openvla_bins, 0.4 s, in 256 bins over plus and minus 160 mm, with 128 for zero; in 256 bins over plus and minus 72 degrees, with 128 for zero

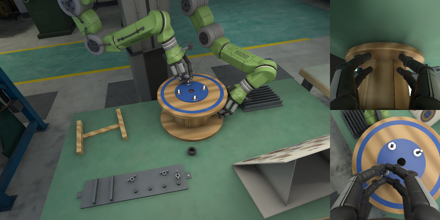R 97 -145 816, 49 73 48, -35 66 -67, 0, tips 18 -6 146, 18 7 146, -18 8 146, -18 -4 144. L 246 -7 875, -62 58 52, 4 69 -72, 60, tips 18 38 147, 18 -39 147, -18 -38 147, -18 38 147. Base. Camera 660, -9 -72 -68

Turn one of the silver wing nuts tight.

154 123 130 128 128 128 1 128 128 128 128 128 128 128 128 128 128 128 128 128 128 128 128 128 128 92 128 128 128 128 128 128 128 128 128 128 128 128 128 128 128
